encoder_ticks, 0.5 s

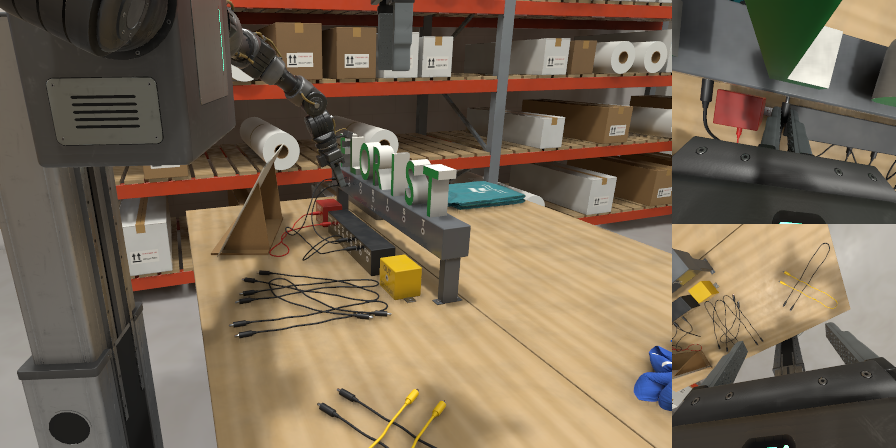R joints 152 7 -126 123 -34 39 -154, 379 -77 534, 0 0 -100, 0 -100 0, 110. L joints 43 85 -82 63 -32 13 92, 366 792 163, 33 9 -94, 26 -96 0, 11. Torso joints 919. Base. Camera 269 -728 530, 5 95 -32, 100 -5 -1
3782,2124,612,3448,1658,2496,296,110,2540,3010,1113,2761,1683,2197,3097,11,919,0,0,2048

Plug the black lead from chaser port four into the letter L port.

3778,2120,611,3441,1658,2498,293,110,2566,2972,1122,2697,1647,2207,3066,0,919,0,0,2049
